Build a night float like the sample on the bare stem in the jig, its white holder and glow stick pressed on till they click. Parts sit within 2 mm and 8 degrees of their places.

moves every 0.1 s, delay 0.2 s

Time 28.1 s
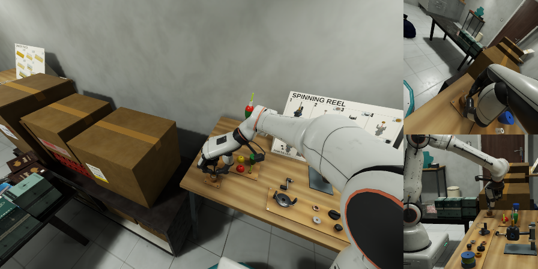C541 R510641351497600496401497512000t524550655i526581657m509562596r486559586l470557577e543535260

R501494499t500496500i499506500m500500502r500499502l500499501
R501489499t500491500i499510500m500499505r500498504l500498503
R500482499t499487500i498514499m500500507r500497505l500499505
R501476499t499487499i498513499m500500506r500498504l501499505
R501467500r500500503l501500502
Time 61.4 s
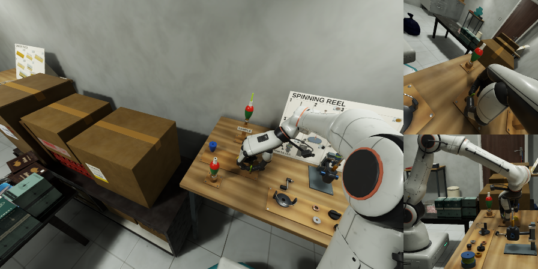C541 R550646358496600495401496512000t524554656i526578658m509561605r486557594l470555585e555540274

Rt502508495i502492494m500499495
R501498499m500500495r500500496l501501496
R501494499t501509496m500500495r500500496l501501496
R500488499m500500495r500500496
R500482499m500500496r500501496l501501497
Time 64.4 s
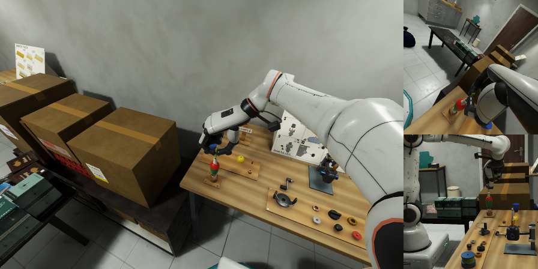C541 R511617352492599494401492509000t524555654i527577656m509564589r485561580l469559572e547538256

R501504499
R501504498
R501505499
R500506499
R500506499
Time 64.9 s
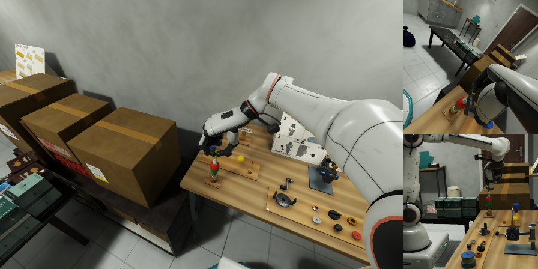C541 R511618353492599494401492509000t524555654i527577656m509564589r485561580l469559572e547538257

R501506499
hold
R501505499
hold
hold
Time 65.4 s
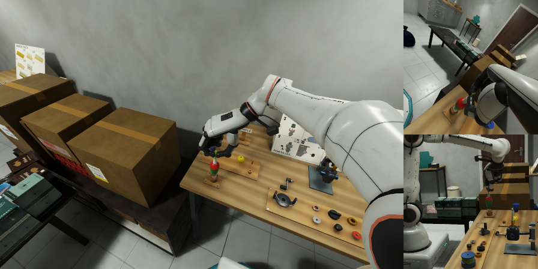C541 R511620353492599494401492509000t525555653i527577655m509564589r485561580l469559572e547538257

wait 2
R500500499t501505498i501495498
R500498499t500502499i500498499
R501497499t500499500i500501500
R501496499t500499500
R501493500t500498500i500502500
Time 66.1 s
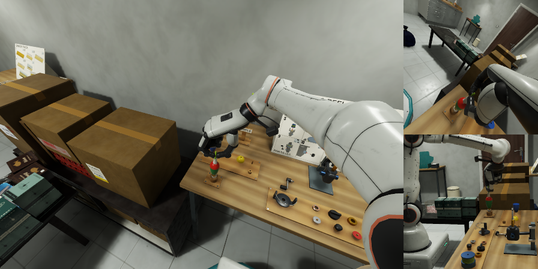C541 R511620352492599494401493509000t524555654i526578656m509564589r485561580l469559572e547538257

R500490500t500498499i500502499
R501484500t500493500i499507500m500499503r500499502l500499502
R501477502t500488501i498512500m500499508l500499504
R501471505t500488502i498513501m500499508r500497508l500498504
R501469508m500500509r500498506l501498507
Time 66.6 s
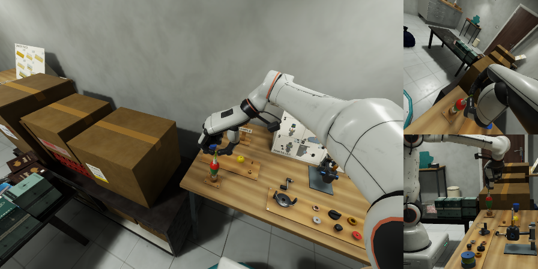C541 R510609351492600494401493511003t524549654i526583656m509563591r486560581l469558573e544533253

R502473509t500497500m500500508r500499504l501500505
R502481508m500499507r500500503l501500504
R501490504r500500503l501500502
Rr500500503l500500502
Rr500500503l500500502
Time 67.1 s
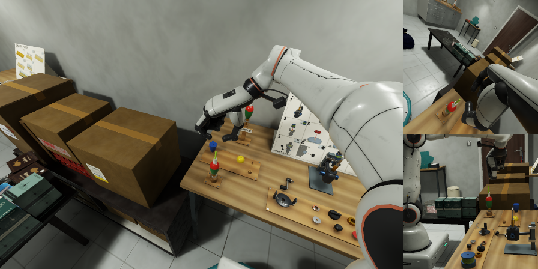C541 R510596355492599494401492511018t524539655i524594657m509562604r486558589l469557581e544534257

Rr500500503
R501499499l501499501
Rl501499501
hold
hold
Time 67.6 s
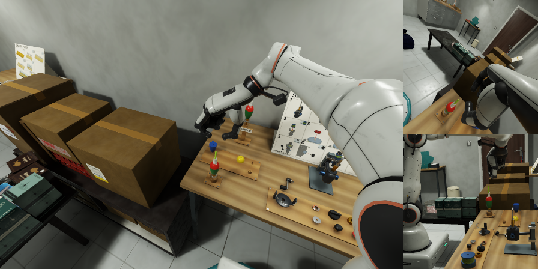C541 R510596355492599494401493511018t524539655i524594657m509561605r486558593l469556584e544534257

hold
hold
hold
hold
hold
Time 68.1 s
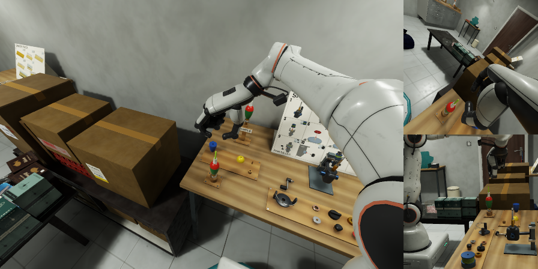C541 R510596355492599494401493511018t524539655i524594657m509561605r486558593l470556584e544534257

done
